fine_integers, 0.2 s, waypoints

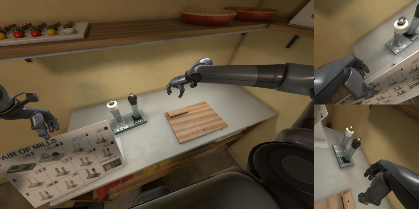R 561 -259 260, 1 0 -100, 74 67 0, 50, tips 17 14 124, 27 80 125, 6 80 124, -13 40 67. L 451 340 294, -44 -8 -89, -88 -17 45, 45, tips 17 -16 124, 26 -78 125, 6 -78 125, -15 -76 121. Base. Head -16 47. Camera 128 -22 684, 66 -19 -73, -28 -96 0
56137,-25899,26015,12685,28628,8,4967,1679,1386,12369,2657,8010,12496,560,7996,12443,-1311,4028,6650,45068,34009,29391,21309,-17510,-4195,4544,1665,-1591,12393,2635,-7782,12488,560,-7787,12474,-1521,-7622,12077,0,0,0,-2797,8202

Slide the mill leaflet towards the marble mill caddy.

56540,-32465,23815,12309,28793,9,4979,1685,1440,12371,2682,8027,12498,560,7966,12438,-1331,4014,6577,43391,33242,24791,20440,-17700,-4742,3574,1663,-1960,12393,2635,-7282,12488,560,-7287,12474,-1539,-7316,12074,12,-1,1,-2793,8201
